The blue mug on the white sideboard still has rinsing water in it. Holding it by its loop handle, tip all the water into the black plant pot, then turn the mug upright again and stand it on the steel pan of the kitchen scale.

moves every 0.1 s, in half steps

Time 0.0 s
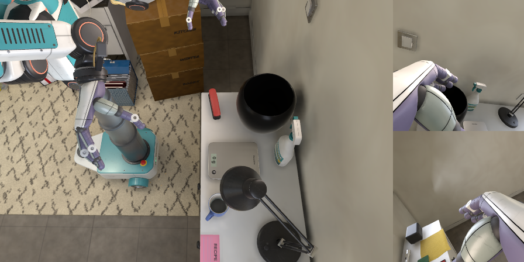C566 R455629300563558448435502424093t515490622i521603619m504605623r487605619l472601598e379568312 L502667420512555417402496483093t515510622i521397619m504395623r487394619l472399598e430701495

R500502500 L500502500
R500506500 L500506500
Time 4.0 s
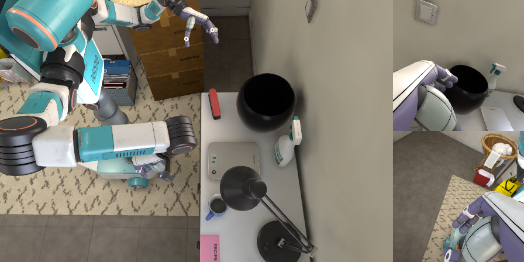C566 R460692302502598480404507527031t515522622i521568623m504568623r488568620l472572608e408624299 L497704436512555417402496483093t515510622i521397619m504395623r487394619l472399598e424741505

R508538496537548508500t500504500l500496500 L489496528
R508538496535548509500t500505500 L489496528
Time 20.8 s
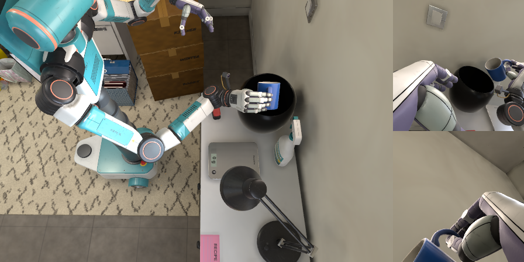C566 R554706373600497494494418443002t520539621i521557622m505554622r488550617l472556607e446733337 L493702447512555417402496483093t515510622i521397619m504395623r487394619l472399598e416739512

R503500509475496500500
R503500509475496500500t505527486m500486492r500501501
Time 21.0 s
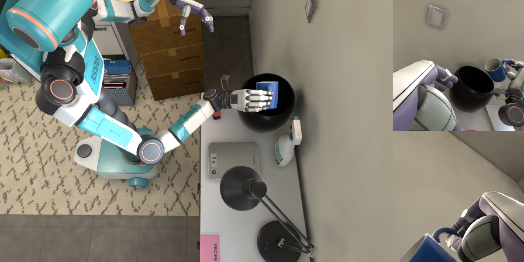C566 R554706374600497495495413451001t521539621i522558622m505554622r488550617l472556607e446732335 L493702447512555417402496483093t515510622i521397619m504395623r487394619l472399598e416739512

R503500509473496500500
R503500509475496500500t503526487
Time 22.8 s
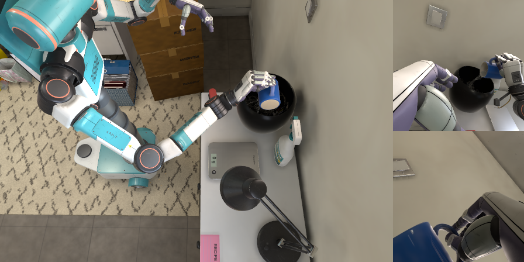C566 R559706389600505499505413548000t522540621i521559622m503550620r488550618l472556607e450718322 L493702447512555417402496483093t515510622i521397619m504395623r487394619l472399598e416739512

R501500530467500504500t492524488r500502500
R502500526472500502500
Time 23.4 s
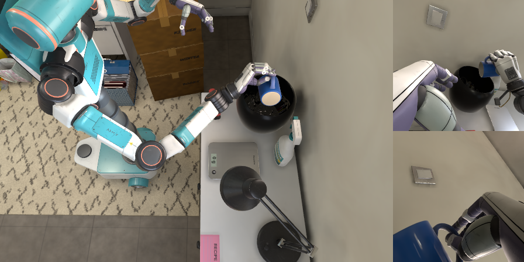C566 R559706396600507497507427569000t521541621i521560622m503550620r488551618l472556607e452714322 L493702447512555417402496483093t515510622i521397619m504395623r487394619l472399598e416739512

R499500502497500501500
Rt488523487
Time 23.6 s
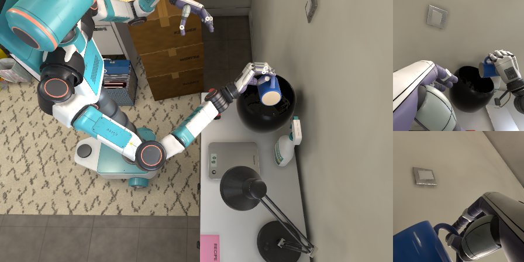C566 R559707396600507497507428569000t521541621i521560622m503550620r488550618l472556607e452713322 L493702447512555417402496483093t515510622i521397619m504395623r487394619l472399598e416739512

hold
hold
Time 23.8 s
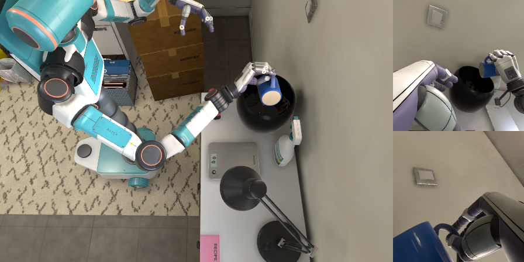C566 R559706397600507497507428569000t520541621i521560622m503551620r488551618l472556607e452713322 L493702447512555417402496483093t515510622i521397619m504395623r487394619l472399598e416739512

hold
hold
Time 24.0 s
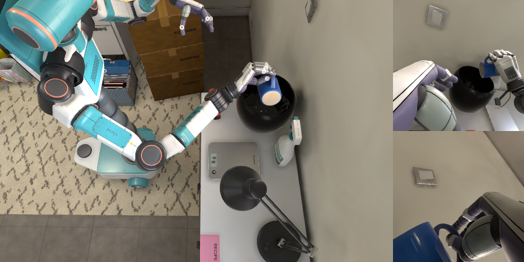C566 R559706396600507497507428569000t520541621i521560622m503551620r488551618l472556607e452713322 L493702447512555417402496483093t515510622i521397619m504395623r487394619l472399598e416739512

hold
hold
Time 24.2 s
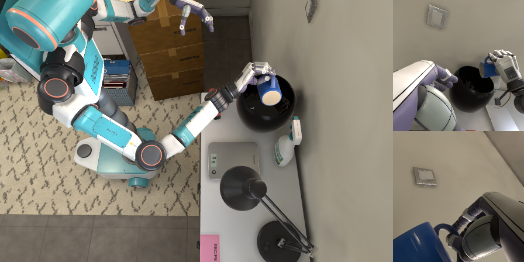C566 R559706396600507497507428569000t520541621i521560622m503551620r488551618l472556607e452713322 L493702447512555417402496483093t515510622i521397619m504395623r487394619l472399598e416739512

hold
hold
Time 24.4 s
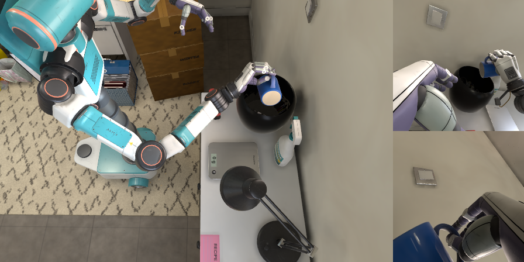C566 R559706396600507497507428569000t520541621i521560622m503551620r488551618l472556607e452713322 L493702447512555417402496483093t515510622i521397619m504395623r487394619l472399598e416739512

hold
hold
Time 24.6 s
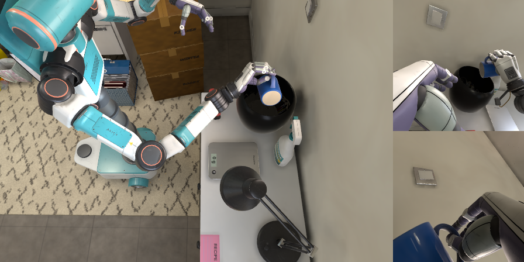C566 R559706396600507497507428569000t520541621i521560622m503551620r488551618l472556607e452713322 L493702447512555417402496483093t515510622i521397619m504395623r487394619l472399598e416739512

hold
Rt488524487i500484495
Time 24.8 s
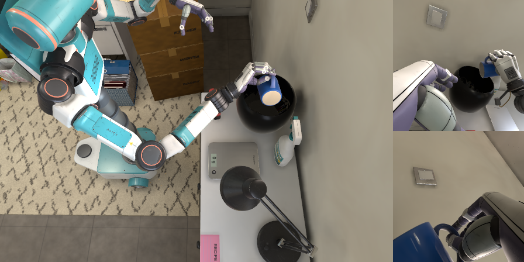C566 R559706396600507497507428569000t520541621i521560622m503551620r488551618l472556607e452713322 L493702447512555417402496483093t515510622i521397619m504395623r487394619l472399598e416739512

hold
hold
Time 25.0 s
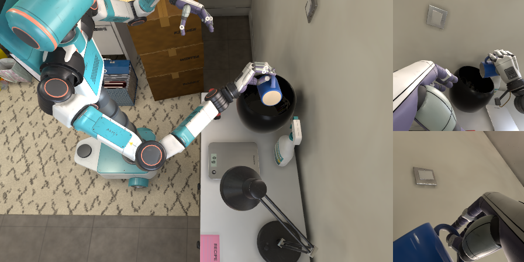C566 R559706396600507497507428569000t519541621i523560622m503551621r488551618l472556607e452713322 L493702447512555417402496483093t515510622i521397619m504395623r487394619l472399598e416739512

Ri498485495
hold
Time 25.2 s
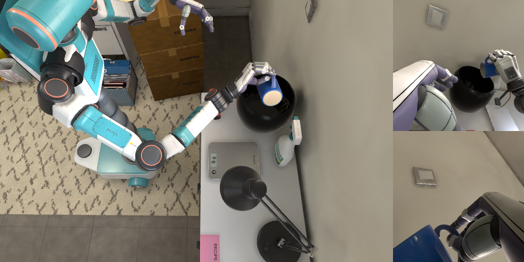C566 R559706396600507497507428569000t519541621i523560622m502552621r488551618l472556607e452713322 L493702447512555417402496483093t515510622i521397619m504395623r487394619l472399598e416739512

hold
hold
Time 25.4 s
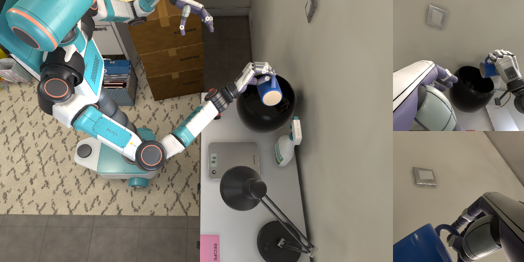C566 R559706396600507497507428569000t519541621i522560622m502552621r488551618l472556607e452713322 L493702447512555417402496483093t515510622i521397619m504395623r487394619l472399598e416739512

hold
hold
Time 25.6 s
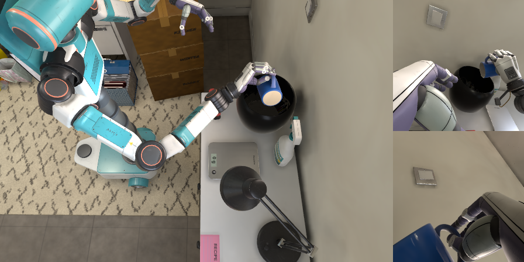C566 R559706396600507497507428569000t519541621i522560622m502552621r488551618l472556607e452713322 L493702447512555417402496483093t515510622i521397619m504395623r487394619l472399598e416739512

hold
hold
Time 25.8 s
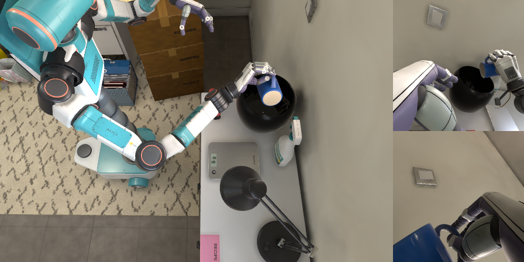C566 R559706396600507497507428569000t519541621i522560622m502552621r488551618l472556607e452713322 L493702447512555417402496483093t515510622i521397619m504395623r487394619l472399598e416739512

hold
hold
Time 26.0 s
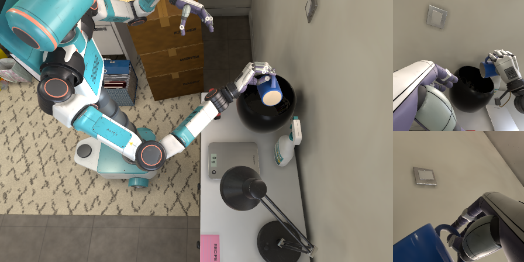C566 R559706396600507497507428569000t519541621i522560622m502552621r488551618l472556607e452713322 L493702447512555417402496483093t515510622i521397619m504395623r487394619l472399598e416739512

hold
hold
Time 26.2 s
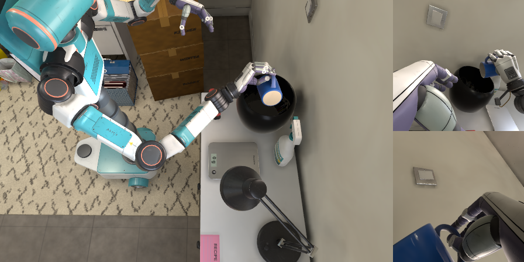C566 R559706396600507497507428569000t519541621i522560622m502552621r488551618l472556607e452713322 L493702447512555417402496483093t515510622i521397619m504395623r487394619l472399598e416739512

hold
hold
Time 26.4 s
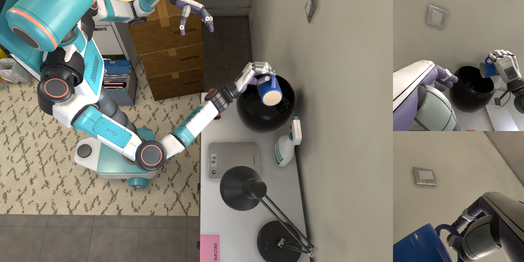C566 R559706396600507497507428569000t519541621i522560622m502552621r488551618l472556607e452713322 L493702447512555417402496483093t515510622i521397619m504395623r487394619l472399598e416739512

hold
hold
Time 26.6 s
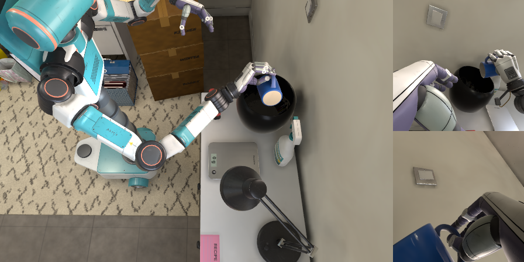C566 R559706396600507497507428569000t519541621i522560622m502552621r488551618l472556607e452713322 L493702447512555417402496483093t515510622i521397619m504395623r487394619l472399598e416739512

hold
Rt489524486i498484495
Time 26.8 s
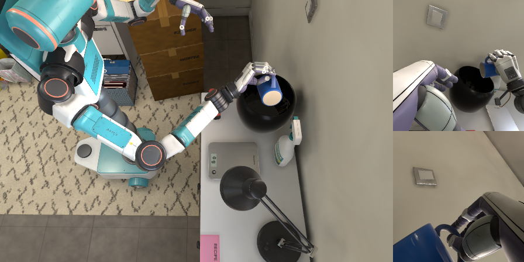C566 R559706396600507497507428569000t519541621i522560622m502552621r488551618l472556607e452713322 L493702447512555417402496483093t515510622i521397619m504395623r487394619l472399598e416739512

hold
hold
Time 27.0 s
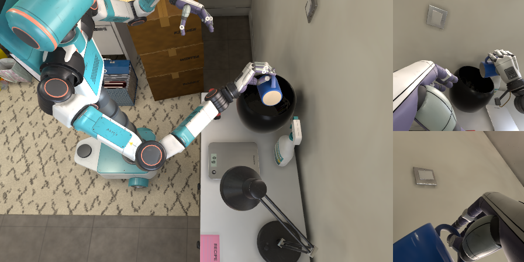C566 R559706396600507497507428569000t518541621i521561622m502552621r488551618l472556607e452713322 L493702447512555417402496483093t515510622i521397619m504395623r487394619l472399598e416739512

Ri499483494
hold
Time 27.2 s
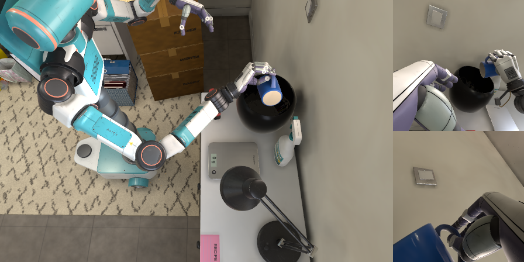C566 R559706396600507497507428569000t518541621i521560622m502552621r488551618l472556607e452713322 L493702447512555417402496483093t515510622i521397619m504395623r487394619l472399598e416739512

hold
hold
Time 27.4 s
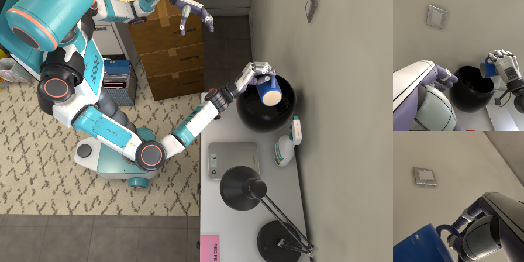C566 R559706396600507497507428569000t518541621i522560622m502552621r488551618l472556607e452713322 L493702447512555417402496483093t515510622i521397619m504395623r487394619l472399598e416739512

hold
hold
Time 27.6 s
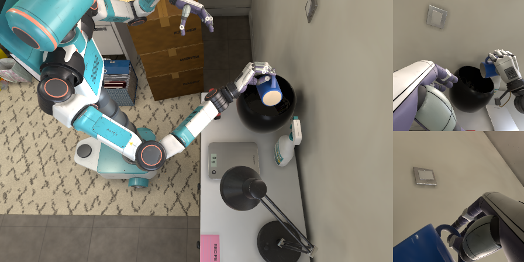C566 R559706396600507497507428569000t518541621i522560622m502552621r488551618l472556607e452713322 L493702447512555417402496483093t515510622i521397619m504395623r487394619l472399598e416739512

hold
hold
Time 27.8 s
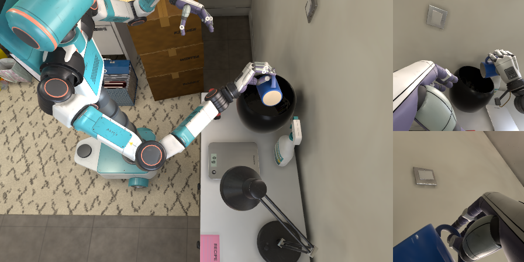C566 R559706396600507497507428569000t518541621i522560622m502552621r488551618l472556607e452713322 L493702447512555417402496483093t515510622i521397619m504395623r487394619l472399598e416739512

hold
hold
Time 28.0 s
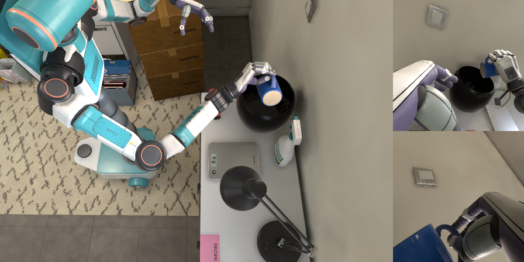C566 R559706396600507497507428569000t518541621i522560622m502552621r488551618l472556607e452713322 L493702447512555417402496483093t515510622i521397619m504395623r487394619l472399598e416739512

hold
R498500493504500499500
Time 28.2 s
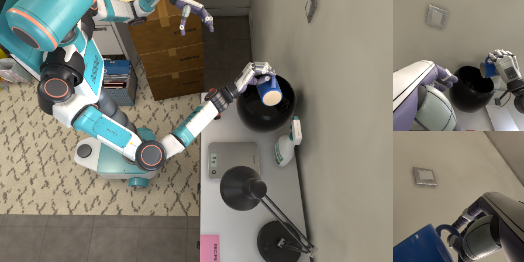C566 R559706396600507497507428569000t518541621i522560622m502552621r488551618l472556607e452713322 L493702447512555417402496483093t515510622i521397619m504395623r487394619l472399598e416739512

R498500487511500499500
R497502482515500499500
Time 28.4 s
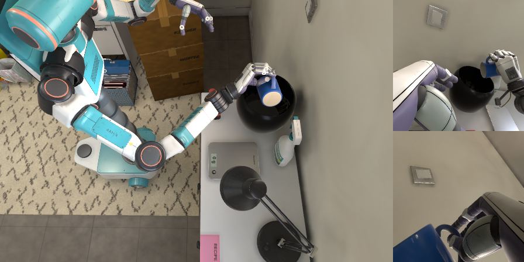C566 R559706395600507498507425566000t518541621i522560622m502552621r488551618l472556607e452714322 L493702447512555417402496483093t515510622i521397619m504395623r487394619l472399598e416739512

R496502480520500498500
R495502475525502495500
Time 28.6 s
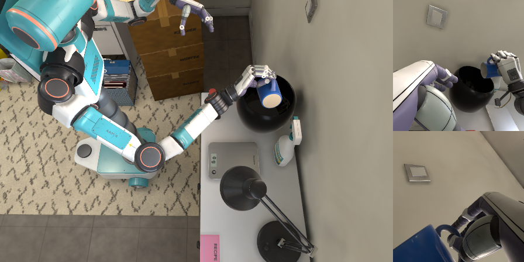C566 R559706393600507498507420560000t518541621i522560622m502553621r488551618l472556607e451716321 L493702447512555417402496483093t515510622i521397619m504395623r487394619l472399598e416739512

R494500473529502495500
R492502472533500496500
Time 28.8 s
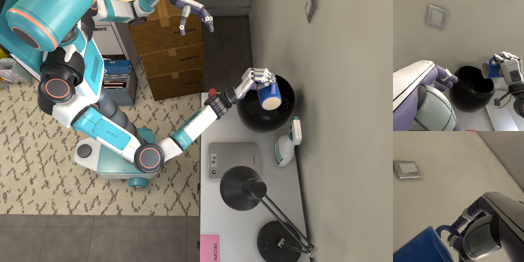C566 R558706390600505498505414551001t517541621i522560622m502553621r488551618l472556607e449718322 L493702447512555417402496483093t515510622i521397619m504395623r487394619l472399598e416739512

R492500472535500496500e494512500
R491502474537500497500e495512503
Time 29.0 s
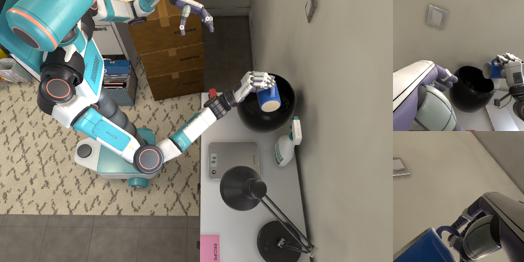C566 R557706387600504499504408539001t517541621i522560622m502554622r488551618l472556607e449720322 L493702447512555417402496483093t515510622i521397619m504395623r487394619l472399598e416739512

R491502474537500495500
R488500477537500495500
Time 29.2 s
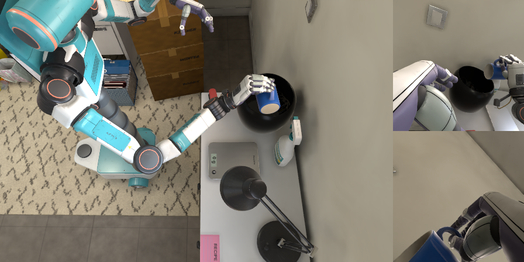C566 R557706384600503500503403525001t516541621i522559622m502555622r488551618l472556607e448722323 L493702447512555417402496483093t515510622i521397619m504395623r487394619l472399598e416739512

R488498479537500495500
R488500479537500495500t492523487m503487494
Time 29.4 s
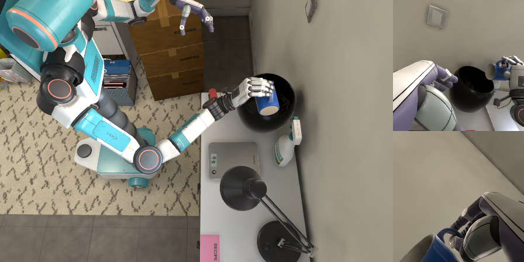C566 R555706382600501500501401511001t514541621i522559622m501556622r488551618l472556607e447724324 L493702447512555417402496483093t515510622i521397619m504395623r487394619l472399598e416739512

R488500479535502495500
R487500483535502496500m504485492
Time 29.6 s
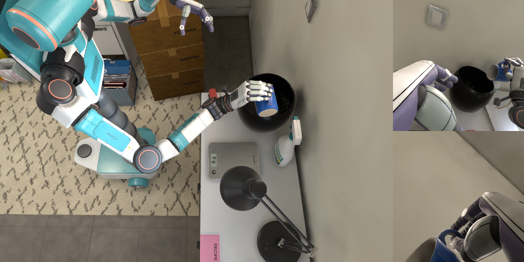C566 R554706379600499500499400497001t513540621i522557622m501556623r488551618l472556607e446727325 L493702447512555417402496483093t515510622i521397619m504395623r487394619l472399598e416739512

R486500485537500497500e496514513
R485500482537502495500e496514513
